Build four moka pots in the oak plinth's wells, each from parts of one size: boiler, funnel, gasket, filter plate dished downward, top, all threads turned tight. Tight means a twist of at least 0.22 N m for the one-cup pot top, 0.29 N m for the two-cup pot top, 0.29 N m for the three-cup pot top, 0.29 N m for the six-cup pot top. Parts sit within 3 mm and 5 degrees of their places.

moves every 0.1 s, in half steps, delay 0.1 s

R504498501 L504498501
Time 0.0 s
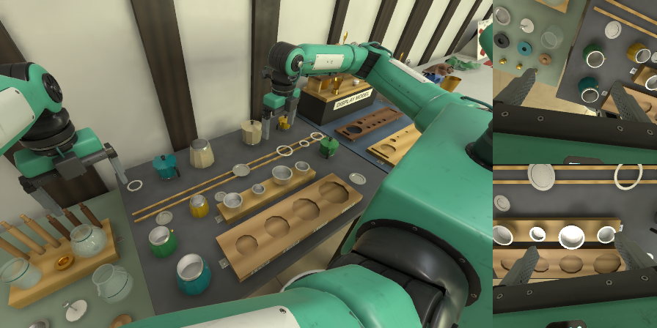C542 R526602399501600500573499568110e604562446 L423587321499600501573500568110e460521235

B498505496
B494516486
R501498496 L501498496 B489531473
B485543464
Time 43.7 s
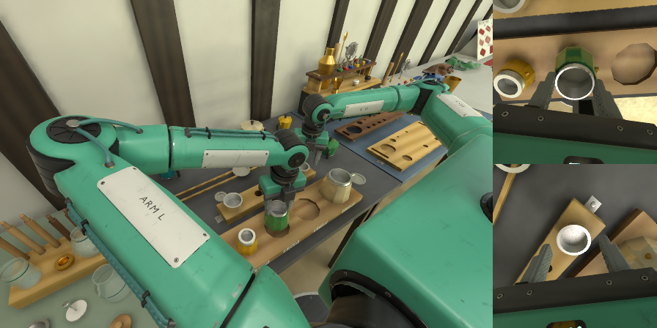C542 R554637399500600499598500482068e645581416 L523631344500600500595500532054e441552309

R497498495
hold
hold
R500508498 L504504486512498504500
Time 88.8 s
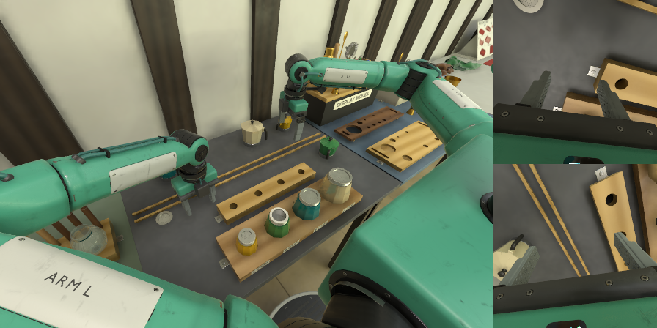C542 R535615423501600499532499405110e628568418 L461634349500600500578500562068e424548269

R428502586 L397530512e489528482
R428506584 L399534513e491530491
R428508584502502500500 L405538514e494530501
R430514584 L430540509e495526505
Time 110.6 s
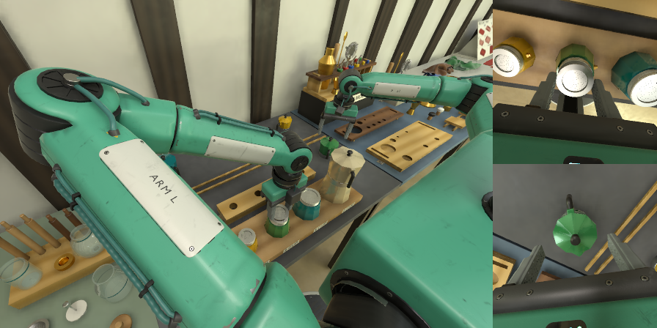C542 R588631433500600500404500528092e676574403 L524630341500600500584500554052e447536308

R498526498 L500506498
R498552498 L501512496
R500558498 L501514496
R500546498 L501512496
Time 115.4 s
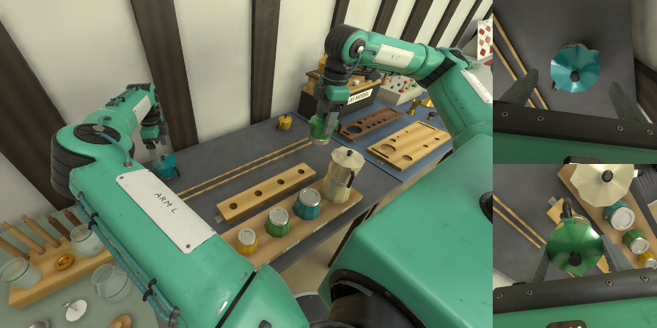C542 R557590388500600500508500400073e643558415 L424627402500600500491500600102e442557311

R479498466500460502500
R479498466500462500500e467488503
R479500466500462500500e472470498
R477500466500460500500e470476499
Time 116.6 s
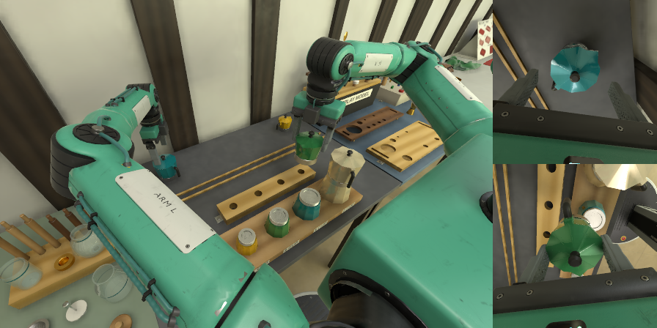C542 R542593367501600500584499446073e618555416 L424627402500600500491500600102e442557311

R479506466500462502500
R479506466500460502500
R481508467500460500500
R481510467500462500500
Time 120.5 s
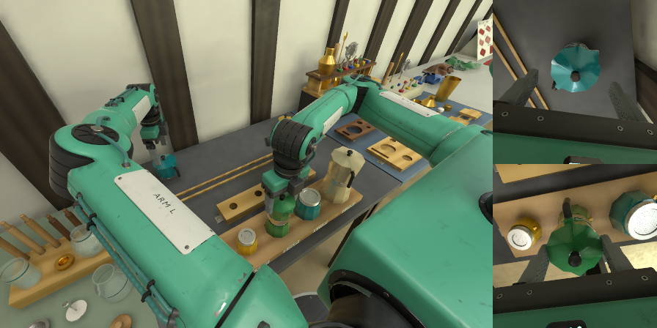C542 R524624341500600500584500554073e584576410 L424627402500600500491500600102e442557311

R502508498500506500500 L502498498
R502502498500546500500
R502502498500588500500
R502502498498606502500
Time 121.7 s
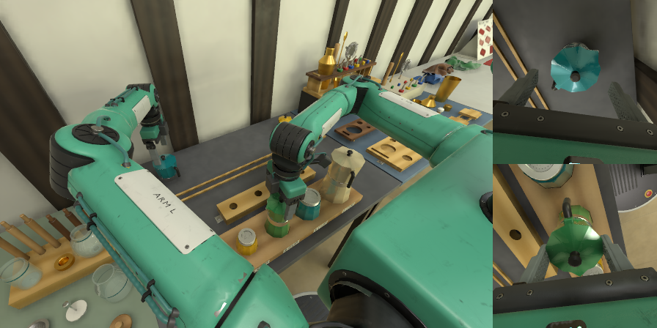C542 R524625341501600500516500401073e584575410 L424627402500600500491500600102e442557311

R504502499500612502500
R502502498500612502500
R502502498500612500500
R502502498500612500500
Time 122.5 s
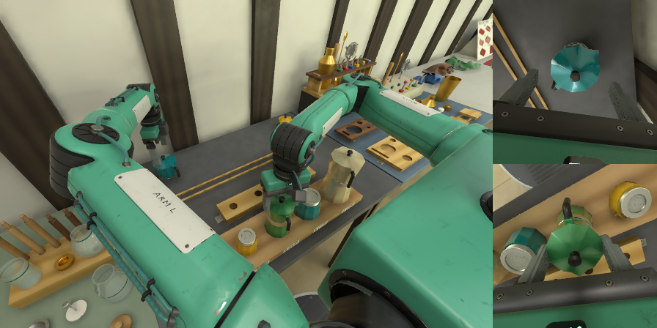C542 R524625341500600500400500491073e585574410 L424627402500600500491500600102e442557311

R502502498500604500500
R502502498500566500500
R502502498500526500500
hold
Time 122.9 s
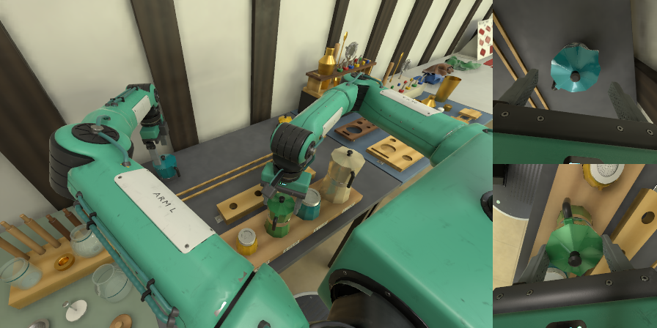C542 R524625341500600500408500540073e585574410 L424627402500600500491500600102e442557311

hold
R502502498500500500520
hold
hold
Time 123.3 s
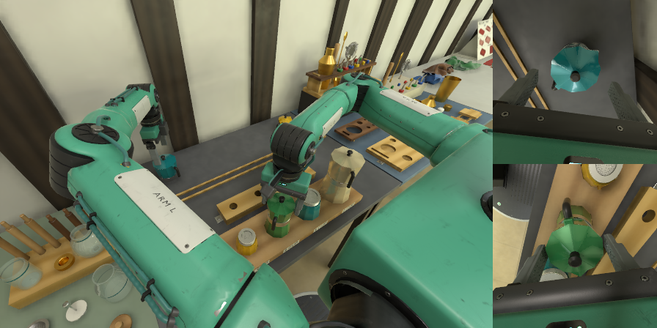C542 R524625341500600500409500541092e585574410 L424627402500600500491500600102e442557311

hold
R502494498
R502476498
R502458498500492500500
R502466498500454500500
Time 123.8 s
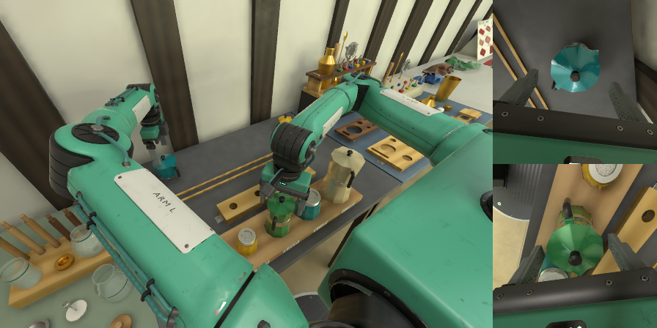C542 R524622340500600500408500540093e584571410 L424627402500600500491500600102e442557311

R502486500500414500500
R502498500500396500500
R502500500500392500500
R502498498500390502500
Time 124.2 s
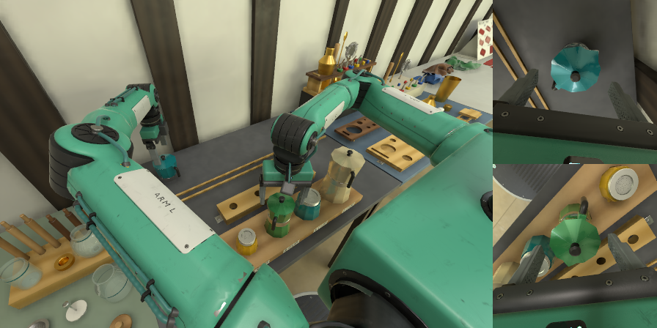C542 R524619341500600500401500490093e584572410 L424627402500600500491500600102e442557311

R502498498500392502500
R502500498502392500500
R502500498502392500500
R500498498500390500500
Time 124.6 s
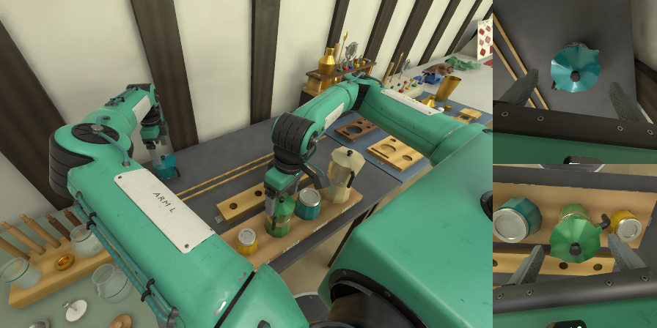C542 R524619341500600500446500416093e584574410 L424627402500600500491500600102e442557311

R502498498500390500500
R502498498500390500500
R502498498500390502500
R502498500500390502500
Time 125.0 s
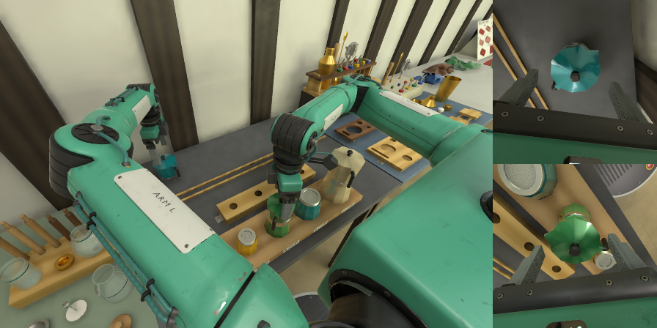C542 R524619340501600500515500401093e584575410 L424627402500600500491500600102e442557311

R502500500502392500500
R502500498502392500500
R502500498500392500500
R502498498500390500500
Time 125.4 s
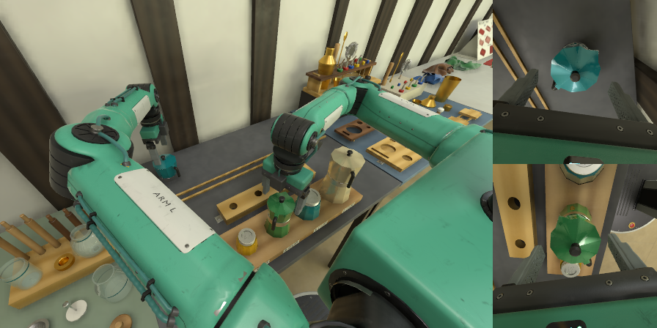C542 R524619340500600500587500450093e584577410 L424627402500600500491500600102e442557311

R502498498500390500500
R502498498500392500500
R502498500500390500500
R502498500502390502500
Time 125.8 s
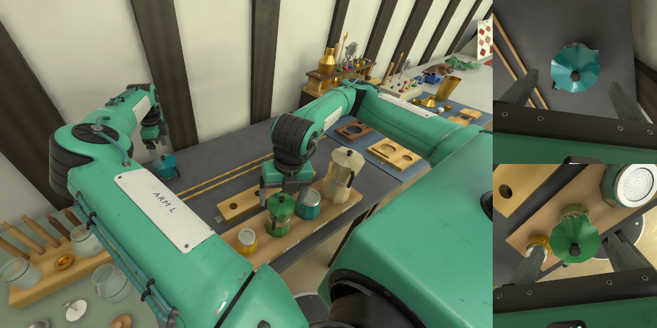C542 R524619340500600500598500519093e584578410 L424627402500600500491500600102e442557311

R502498498502392502500
R502500498500390500500
R502500498500390498500
R502498498500390500500e506470503
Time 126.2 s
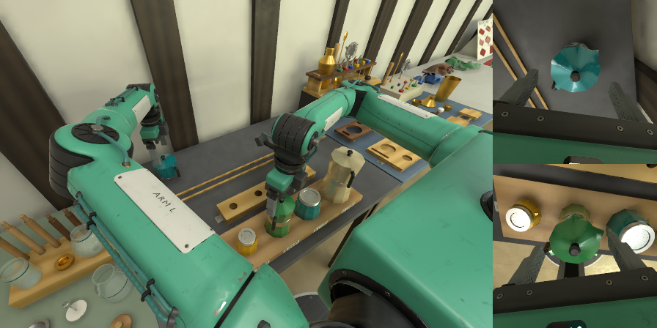C542 R524619341500600500554500584093e584579410 L424627402500600500491500600102e442557311

R502498498500390500500
R502498500502390500500e504484503
R502500498502398500500
R502498498500436502500
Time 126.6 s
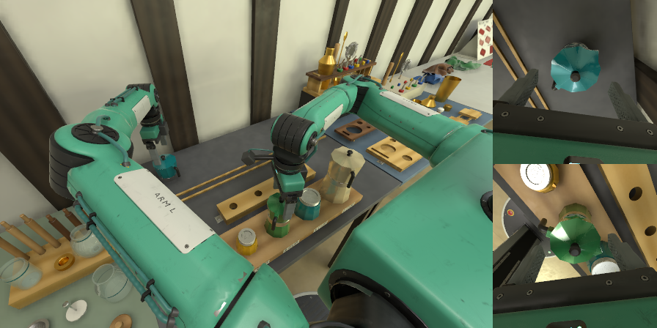C542 R524620341500600500476500597093e584575410 L424627402500600500491500600102e442557311

hold
hold
hold
R500510500
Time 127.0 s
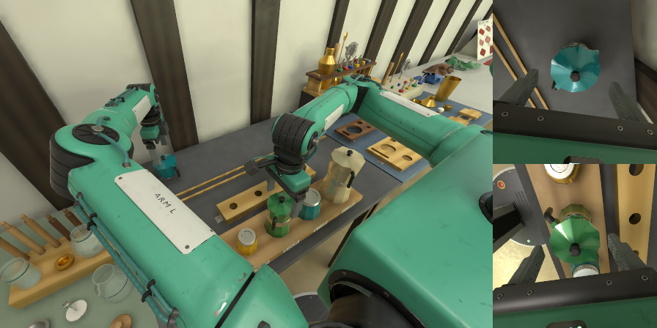C542 R524619340500600500450500587093e584575410 L424627402500600500491500600102e442557311

R500520500
R502524498
R502522498
R502512498
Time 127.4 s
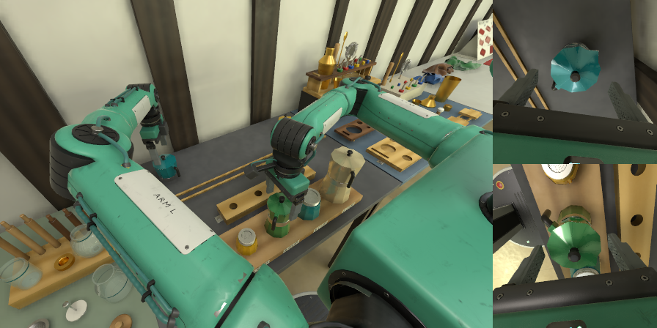C542 R524623341500600500450500587093e584577410 L424627402500600500491500600102e442557311

hold
hold
R502498498502500500460
R502498498500500500460
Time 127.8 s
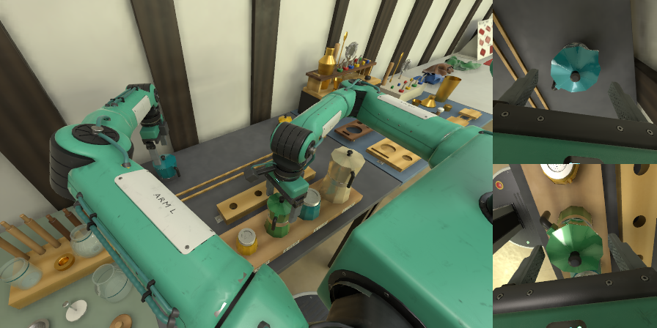C542 R524625340500600500450500587090e584578410 L424627402500600500491500600102e442557311

R502500498500500500460
R502500500500500500460
R502500500500500500490
R502500500500500500490
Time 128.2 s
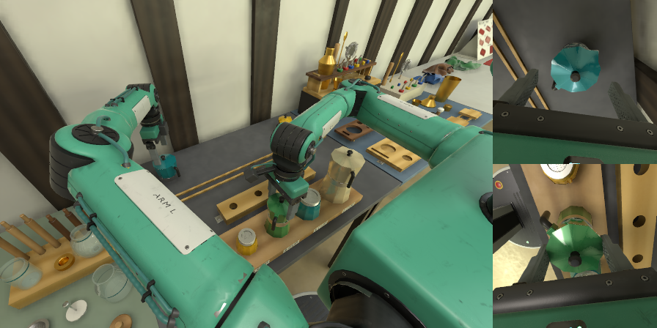C542 R524625340500600500450500587073e584578410 L424627402500600500491500600102e442557311

R502500500500524500490
R502500500500564500500
R502500498500594500500
R502500498500604500500
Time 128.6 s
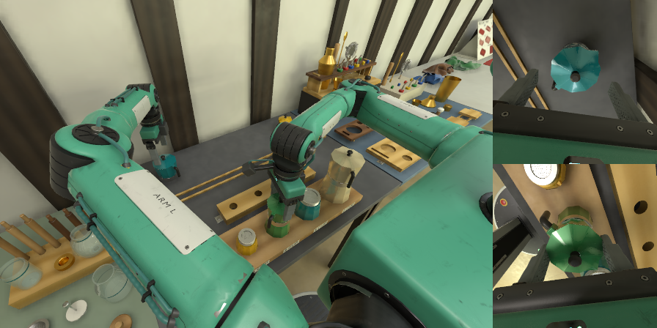C542 R524625340500600500488500599073e584578410 L424627402500600500491500600102e442557311

R502500498498604500500
R502500498498606500500
R502500498498604500500
R502500498498604500500
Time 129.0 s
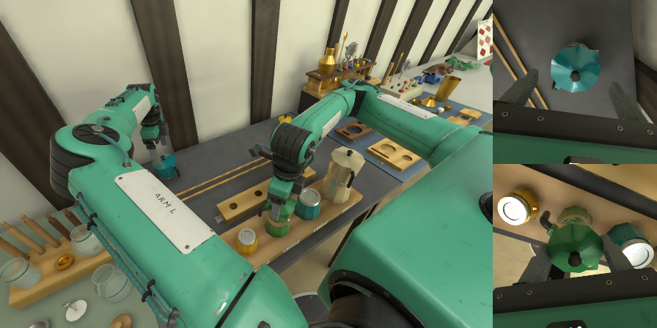C542 R524625341500600500553500584073e584578410 L424627402500600500491500600102e442557311

R502500498498606500500
R502500498498606502500
R502500498498604502500
R500500498498604502500
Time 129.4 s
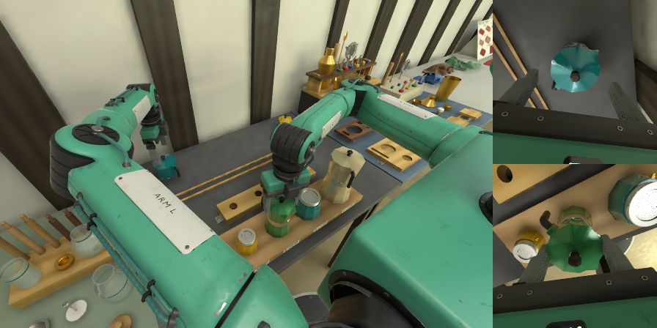C542 R524625341500600501597500523073e584578410 L424627402500600500491500600102e442557311

R500500498498604502500
R500500498500606502500e502496500
R500500498500606502500
R500500498500606502500
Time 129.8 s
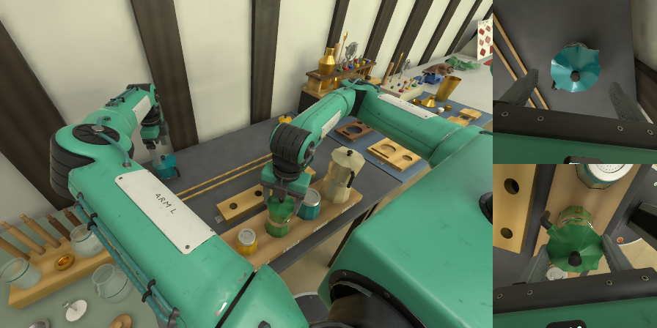C542 R524625341501600500580499440073e584577410 L424627402500600500491500600102e442557311

R500500498500604502500
R500500498500604502500
R500500498500604502500
R500500498500606502500
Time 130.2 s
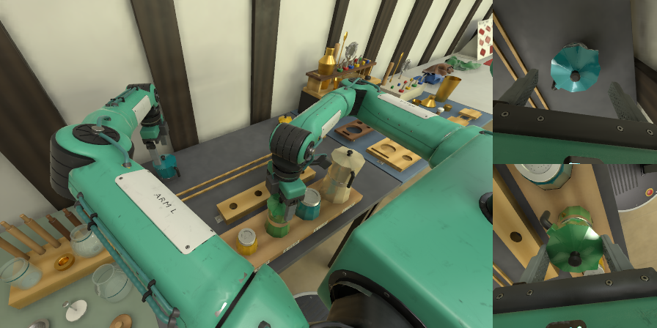C542 R524625340501600500525500403073e584577410 L424627402500600500491500600102e442557311

R500500498500604502500
R500500500500606502500
R500500500500606502500
R500500500500604502500
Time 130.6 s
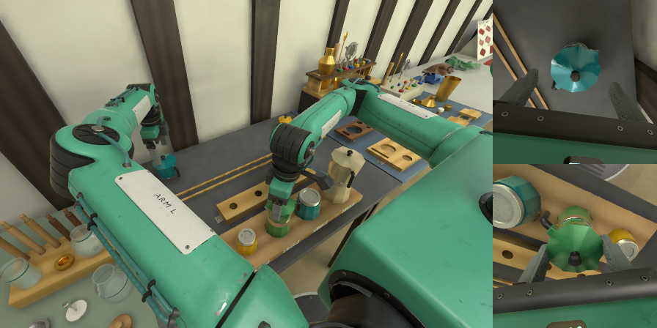C542 R524625340501600500449500414073e584578410 L424627402500600500491500600102e442557311

R500500500500604502500
R500500500500604502500
R500500500500606502500
R500500500500604500500
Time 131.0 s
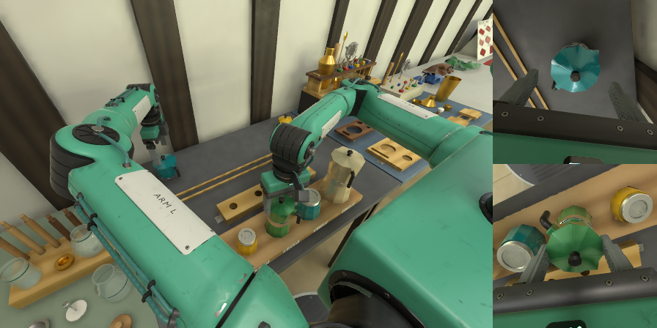C542 R524625340501600500401500483073e584578410 L424627402500600500491500600102e442557311

R502500500500588500500
R502500500502560502500
R502500500502534502500
R502500500500514500500
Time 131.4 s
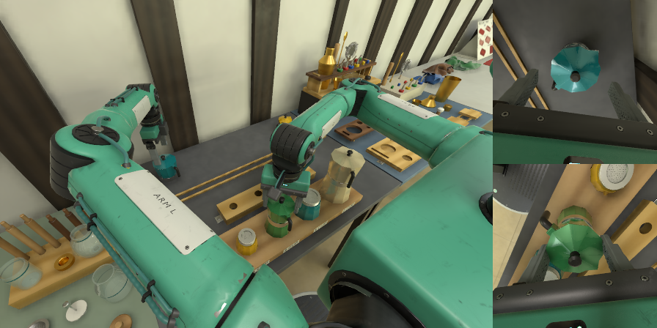C542 R524625340500600500404500528073e584578410 L424627402500600500491500600102e442557311

hold
hold
R502500500500512500500
R502500500500518500500
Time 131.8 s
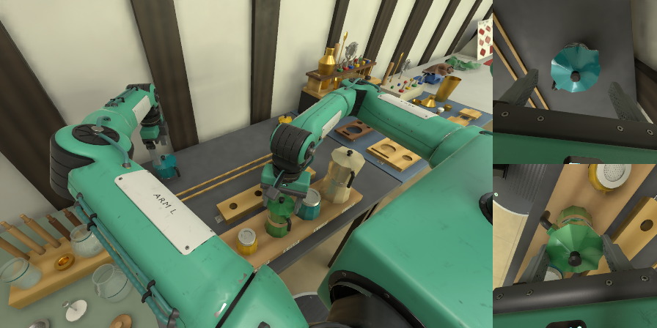C542 R524625340500600500405500530073e584578410 L424627402500600500491500600102e442557311

hold
hold
hold
R502500500500496500500 L502526498500498500500
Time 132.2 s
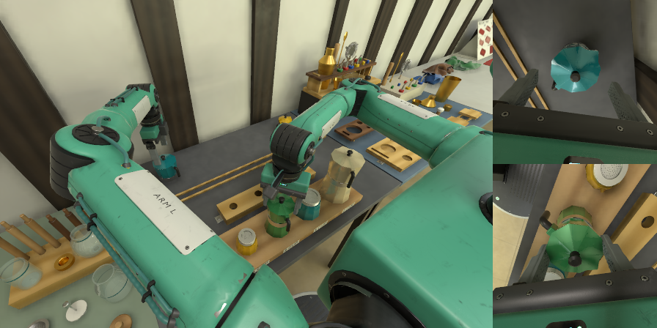C542 R524625340500600500406500534073e584578410 L424627402500600500491500600102e442557311

R502500500500486500500 L504552499
R502500500500484500500 L504560499
L502546500e508526515
L502528498
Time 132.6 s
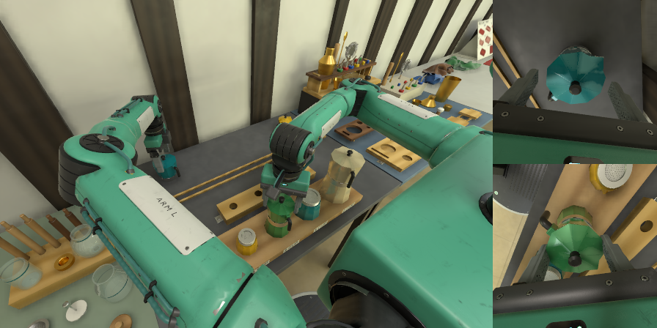C542 R524625341501600499404501528073e584578410 L424637402500600500490500599102e442562312

R502500498502498502500 L502512498
hold
hold
hold
R500500498500500500520 L502496498500500502460
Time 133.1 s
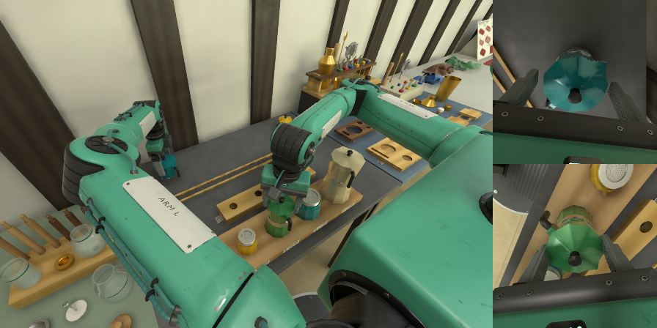C542 R524625341500600500404500527073e584578410 L424641402500600500490500599102e442563313

L502496498500500502460
L502498498500500500460
L502498498500500500490
R502494498 L502498498500500500490
